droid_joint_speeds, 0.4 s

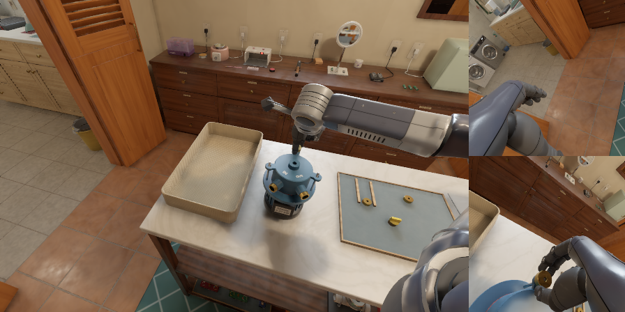R joints 54 96 -94 97 60 -80 86, 534 -291 207, 0 1 -100, 78 -62 0, 20, tips 15 28 124, 24 63 125, 6 63 125, -10 42 56, -22 41 51. L joints 95 86 -59 113 76 -90 33, 378 441 308, 0 0 -100, -94 -35 -1, 96, tips 15 12 123, 21 -106 124, 4 -106 125, -13 -107 122, -28 -104 102. Torso joints 635. Base. Head -12 45. Camera 96 0 644, 70 -15 -70, -21 -98 1

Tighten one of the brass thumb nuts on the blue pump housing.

[-0.62, 0.13, -0.23, -0.64, 0.44, -0.79, 1.33, 0.95, -0.002, -0.016, 0.005, 0.002, 0.009, 0.003, 0.001, 0.010, 0.004, 0.000, 0.000, 0.000, 0.000, 0.000, 0.000, 0.00, 0.00, 0.00, 0.01, 0.00, 0.00, 0.01, 0.00, 0.000, 0.000, 0.000, 0.000, 0.000, 0.000, 0.000, 0.000, 0.000, 0.000, 0.000, 0.000, 0.000, 0.000, 0.000, 0.000, 0.000, 0.000, 0.000, 0.00, 0.00]
